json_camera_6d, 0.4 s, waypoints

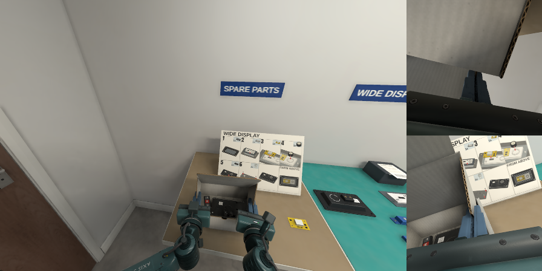R 188 260 543, 23 -32 92, 97 17 -19, 2. L -22 246 575, 11 -32 94, -99 -2 11, 2. Base. Camera 605, 0 -88 -47
{"right": {"position": [0.188, 0.260, 0.543], "rotation": [0.098, -0.933, -0.345, 0.967, 0.172, -0.188], "gripper": 0.002}, "left": {"position": [-0.022, 0.246, 0.575], "rotation": [0.021, 0.946, 0.323, -0.994, -0.015, 0.108], "gripper": 0.002}, "base": [0.000, 0.000, 0.000]}

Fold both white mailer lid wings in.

{"right": {"position": [0.189, 0.262, 0.546], "rotation": [0.079, -0.938, -0.337, 0.966, 0.155, -0.207], "gripper": 0.000}, "left": {"position": [-0.022, 0.246, 0.574], "rotation": [0.030, 0.946, 0.323, -0.993, -0.009, 0.117], "gripper": 0.039}, "base": [0.000, 0.000, 0.000]}
